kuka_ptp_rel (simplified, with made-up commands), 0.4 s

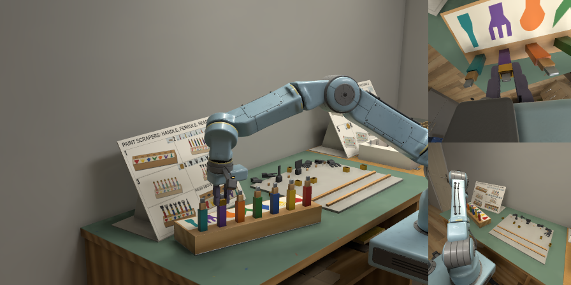R joints -48 51 11 62 -36 79 54, 469 516 981, 8 -2 -100, -28 -96 0, 20. Torso joints 518. Base. Camera -519 1579 1526, 66 -70 -26, -73 -69 0

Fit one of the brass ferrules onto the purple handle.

PTP_REL {A1 -0.02, A2 -0.06, A3 -0.03, A4 0.10, A5 -0.03, A6 -0.03, A7 0.04}
GRIP(34.9)
